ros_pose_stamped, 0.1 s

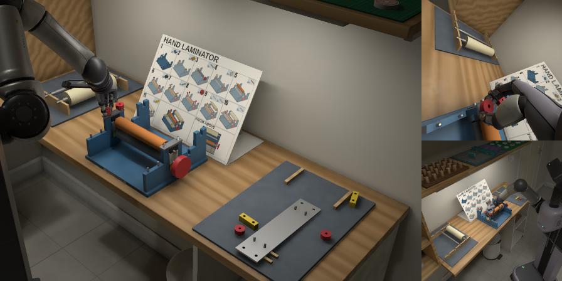R 395 -365 1001, -1 0 -100, 90 -44 -1, 19, tips 11 23 104, 20 54 105, 5 54 105, -8 36 47. Base. Camera -1004 -232 1779, 80 -27 -54, -30 -95 2
pose: {position: {x: 0.3948, y: -0.3654, z: 1.0011}, orientation: {x: -0.848, y: -0.529, z: 0.003, w: 0.001}}
gripper: {position: 0.0191}
thumb: {thumb_x: 0.0112, thumb_y: 0.0226, thumb_z: 0.1042}
index: {index_x: 0.0203, index_y: 0.0542, index_z: 0.1047}
middle: {middle_x: 0.0051, middle_y: 0.0545, middle_z: 0.1046}
ring: {ring_x: -0.0084, ring_y: 0.0357, ring_z: 0.0472}
base: {forward: 0.0000, left: 0.0000, turn_left: 0.000}

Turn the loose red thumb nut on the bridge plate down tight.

pose: {position: {x: 0.3942, y: -0.3647, z: 1.0026}, orientation: {x: -0.962, y: -0.273, z: 0.003, w: 0.000}}
gripper: {position: 0.0041}
thumb: {thumb_x: 0.0153, thumb_y: 0.0442, thumb_z: 0.0972}
index: {index_x: 0.0189, index_y: 0.0468, index_z: 0.1024}
middle: {middle_x: 0.0049, middle_y: 0.0465, middle_z: 0.1016}
ring: {ring_x: -0.0083, ring_y: 0.0351, ring_z: 0.0474}
base: {forward: 0.0000, left: -0.0001, turn_left: 0.000}
